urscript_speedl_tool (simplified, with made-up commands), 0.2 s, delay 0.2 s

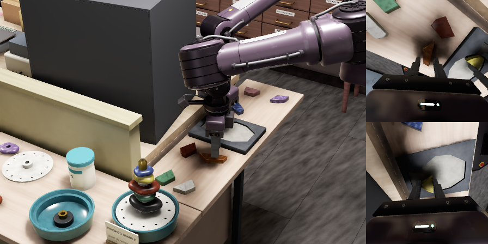R 89 966 1479, 0 100 0, 79 0 -62, 31. L 78 963 1340, 0 100 0, 14 0 99, 34. Base. Camera 1007, -1 55 84, 100 1 0

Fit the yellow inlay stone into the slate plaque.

right: speedl(in_tool([0.001, 0.004, 0.022, 0.00, 0.00, 0.00]), a=5)
right: rq_move(189)
left: speedl(in_tool([0.000, 0.000, 0.041, 0.00, 0.00, 0.00]), a=5)
left: rq_move(176)
set_base([0.000, 0.000, 0.00])
